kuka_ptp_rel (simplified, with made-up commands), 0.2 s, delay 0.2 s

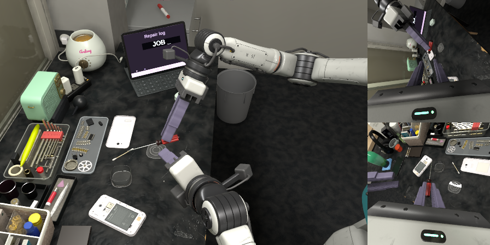R joints 46 42 -27 88 -105 83 15, 593 -234 150, 36 50 -79, 24 -87 -44, 16. L joints 57 20 -62 96 -128 45 -61, 569 -118 189, 47 -75 -47, -53 18 -83, 34. Torso joints 315. Camera 481 382 819, 8 -70 -71, -99 -11 0

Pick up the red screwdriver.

R: PTP_REL {A1 -0.01, A2 -0.01, A3 -0.03, A4 0.14, A5 -0.01, A6 -0.01, A7 0.15}
R: GRIP(0.0)
L: PTP_REL {A1 1.12, A2 -2.80, A3 -1.83, A4 -3.89, A5 -2.43, A6 -0.91, A7 -2.50}
